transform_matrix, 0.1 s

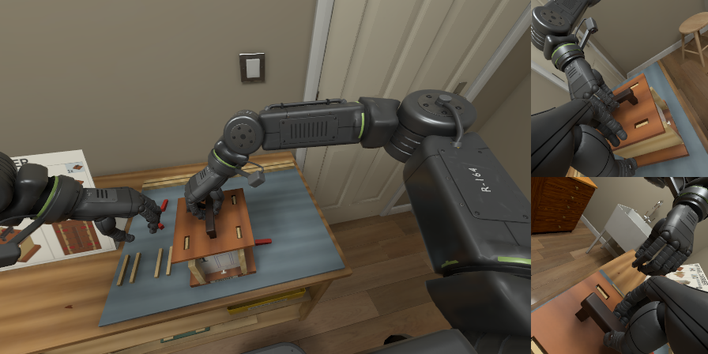R 405 54 211, -1 3 -100, -18 98 3, 12, tips 13 25 104, 17 50 106, 4 48 106, -11 46 102, -24 45 92. L 363 171 242, 0 1 -100, -37 93 1, 24, tips 13 -21 104, 17 -58 106, 4 -58 105, -11 -58 102, -23 -60 92. Base. Head -12 44. Camera 134 -16 564, 70 -15 -70, -21 -98 0
right matrix: -0.983 -0.183 -0.007 0.405 -0.183 0.983 0.027 0.054 0.002 0.028 -1.000 0.211; gripper: 0.012; thumb: 0.013 0.025 0.104; index: 0.017 0.050 0.106; middle: 0.004 0.048 0.106; ring: -0.011 0.046 0.102; little: -0.024 0.045 0.092
left matrix: -0.928 -0.374 0.000 0.363 -0.374 0.927 0.009 0.171 -0.004 0.008 -1.000 0.242; gripper: 0.024; thumb: 0.013 -0.021 0.104; index: 0.017 -0.058 0.106; middle: 0.004 -0.058 0.105; ring: -0.011 -0.058 0.102; little: -0.023 -0.060 0.092
base: 0.000 0.000 0.000
head: -0.210 0.769

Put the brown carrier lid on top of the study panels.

right matrix: -0.983 -0.183 -0.006 0.405 -0.183 0.983 0.026 0.054 0.001 0.027 -1.000 0.193; gripper: 0.000; thumb: 0.012 0.061 0.085; index: 0.016 0.028 0.095; middle: 0.004 0.037 0.099; ring: -0.010 0.039 0.099; little: -0.023 0.046 0.092
left index: 0.017 -0.058 0.105
